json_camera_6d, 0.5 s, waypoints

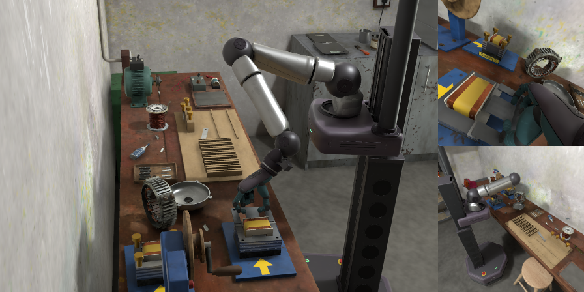R 97 204 1615, 2 97 23, -99 5 -12, 21, tips 19 21 107, 19 70 109, 6 45 63, -10 43 56, -22 42 51. Base. Camera 994, 2 -89 -46
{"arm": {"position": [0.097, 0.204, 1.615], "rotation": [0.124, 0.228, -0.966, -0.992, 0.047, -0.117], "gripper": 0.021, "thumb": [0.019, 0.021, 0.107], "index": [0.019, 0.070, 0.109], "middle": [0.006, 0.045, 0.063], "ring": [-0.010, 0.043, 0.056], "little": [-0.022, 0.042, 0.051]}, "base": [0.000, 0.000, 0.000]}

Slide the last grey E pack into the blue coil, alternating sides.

{"arm": {"position": [0.102, 0.214, 1.592], "rotation": [0.124, 0.230, -0.965, -0.992, 0.049, -0.116], "gripper": 0.006, "thumb": [0.020, 0.041, 0.098], "index": [0.021, 0.051, 0.099], "middle": [0.006, 0.045, 0.063], "ring": [-0.010, 0.043, 0.056], "little": [-0.021, 0.042, 0.051]}, "base": [0.000, 0.000, 0.000]}
